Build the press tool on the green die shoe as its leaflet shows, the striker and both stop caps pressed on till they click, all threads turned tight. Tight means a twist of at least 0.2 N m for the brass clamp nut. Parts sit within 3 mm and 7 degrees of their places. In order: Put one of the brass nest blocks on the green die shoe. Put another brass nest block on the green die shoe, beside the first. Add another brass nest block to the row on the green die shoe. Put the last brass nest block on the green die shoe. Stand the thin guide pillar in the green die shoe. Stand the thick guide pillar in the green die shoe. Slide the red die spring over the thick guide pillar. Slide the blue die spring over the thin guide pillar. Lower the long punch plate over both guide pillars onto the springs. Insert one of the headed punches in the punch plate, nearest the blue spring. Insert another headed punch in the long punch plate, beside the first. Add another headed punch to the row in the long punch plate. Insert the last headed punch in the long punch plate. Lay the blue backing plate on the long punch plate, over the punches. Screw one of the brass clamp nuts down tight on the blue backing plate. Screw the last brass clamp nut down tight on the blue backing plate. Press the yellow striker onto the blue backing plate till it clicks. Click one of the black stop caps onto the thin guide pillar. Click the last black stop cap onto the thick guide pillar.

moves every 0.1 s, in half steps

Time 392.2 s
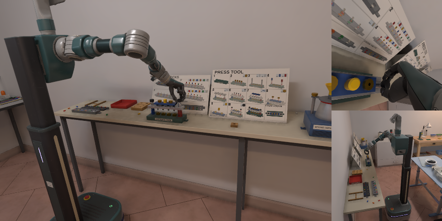C518 R517577543519595473582500558020t515528624i523562625m506563625r490543556l478542551e472494468

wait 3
Rt501509498i500497499
R494496499
hold
hold
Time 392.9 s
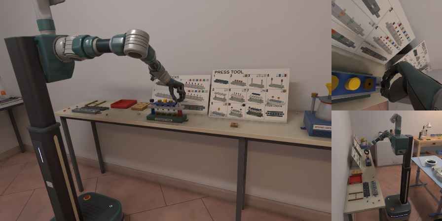C518 R516577543519595473582500558020t515528624i524562625m506563625r490543556l478542551e472494468

hold
R497502500
hold
R496504498
hold
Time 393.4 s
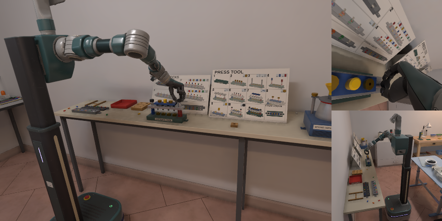C518 R516578543519595473582500558020t515528624i524562625m506563625r490543556l478542551e472494468

R496504498
R497504500
R497504500
R497504500
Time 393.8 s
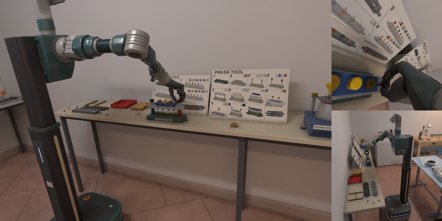C518 R516579543519595473582500558020t515528624i524562625m506563625r490543556l478542551e472494468

R497504500
R499504498
R499502498
hold
